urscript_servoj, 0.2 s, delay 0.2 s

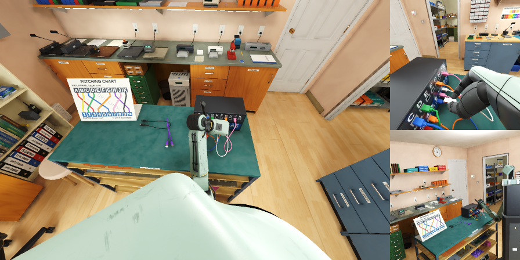R joints -64 17 119 -42 -106 94, 443 423 1005, 32 49 -81, 77 -63 -8, 1, tips 20 42 149, 21 70 150, 8 54 76, -13 51 68. Torso joints 633. Base. Head 59 52. Camera 69 65 1606, 32 53 -79, 86 -51 0
servoj([-1.1135, 0.2971, 2.0833, -0.7264, -1.8521, 1.6343])
rq_move(253)
set_thumb([0.020, 0.042, 0.149])
set_index([0.021, 0.070, 0.150])
set_middle([0.008, 0.054, 0.076])
set_ring([-0.013, 0.051, 0.068])
set_torso([0.633])
set_base([0.000, 0.000, 0.0000])
set_head([1.0300, 0.9070])

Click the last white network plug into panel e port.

servoj([-1.1110, 0.2946, 2.0694, -0.7211, -1.8379, 1.6450])
rq_move(255)
set_thumb([0.021, 0.047, 0.147])
set_index([0.022, 0.065, 0.148])
set_middle([0.008, 0.054, 0.077])
set_base([0.000, 0.000, -0.0001])
